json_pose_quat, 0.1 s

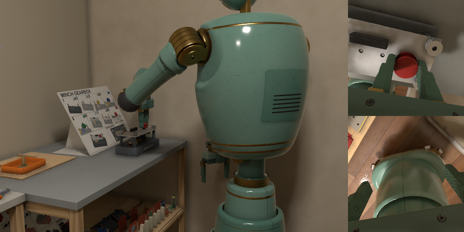R 282 -39 683, 0 0 -100, 0 -100 0, 110. L 508 202 909, 0 0 -100, 61 -80 0, 32. Base. Camera -1004 871 1202, 87 -47 -15, -48 -88 0
{"right": {"position": [0.282, -0.039, 0.683], "rotation": [0.000, -1.000, 0.000, 0.000], "gripper": 0.110}, "left": {"position": [0.508, 0.202, 0.909], "rotation": [0.000, 0.947, 0.320, 0.002], "gripper": 0.032}, "base": [0.000, 0.000, 0.000]}

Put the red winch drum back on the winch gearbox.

{"left": {"position": [0.509, 0.202, 0.905], "rotation": [-0.001, 0.947, 0.320, 0.002], "gripper": 0.056}}
